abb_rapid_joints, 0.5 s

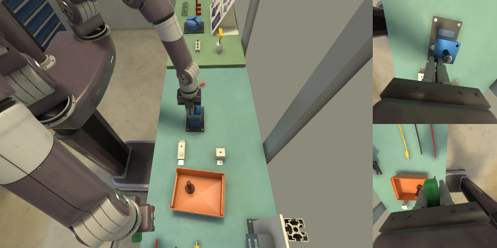R joints 45 25 31 93 0 31 -142, 335 -462 1093, 0 0 -100, -99 -13 0, 24. L joints -28 57 19 82 0 23 -63, 441 -11 958, -1 1 -100, 100 -1 -1, 8. Torso joints 904. Base. Camera 479 -482 1602, -7 53 -85, 100 4 -6
T_ROB_R: MoveAbsJ [44.7,24.7,31.0,93.2,0.0,31.1,-142.5], vmax, fine, tool0;
T_ROB_R: g_MoveTo 23.6;
T_ROB_L: MoveAbsJ [-27.6,57.0,18.6,82.0,-0.2,23.0,-62.9], vmax, fine, tool0;
T_ROB_L: g_MoveTo 7.7;
Set_torso [903.7];
Set_base [0.0,0.0,0.0];

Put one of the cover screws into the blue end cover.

T_ROB_R: MoveAbsJ [44.8,24.6,31.0,93.3,0.0,31.1,-142.5], vmax, fine, tool0;
T_ROB_R: g_MoveTo 0.0;
T_ROB_L: MoveAbsJ [-27.7,56.4,18.5,82.3,-0.3,23.3,-62.7], vmax, fine, tool0;
T_ROB_L: g_MoveTo 19.7;
Set_base [0.1,0.0,0.0];
